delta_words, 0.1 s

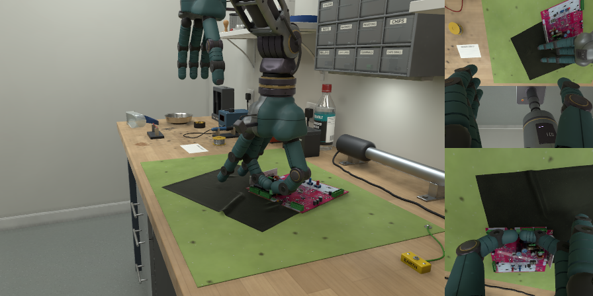R 120 322 805, -1 100 1, -64 -2 77, 2, tips 0 -17 208, 37 145 222, 0 13 211, -37 145 222. L -51 52 1026, 0 100 0, 34 0 -94, 202, tips 0 120 232, 37 -117 234, 0 -117 234, -37 -117 234. Camera 353, 0 26 97, 100 0 0

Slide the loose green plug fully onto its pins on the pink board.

R down 5 close 2t500503499i500505496m500496498r500505496 L right 0 tipaway 0
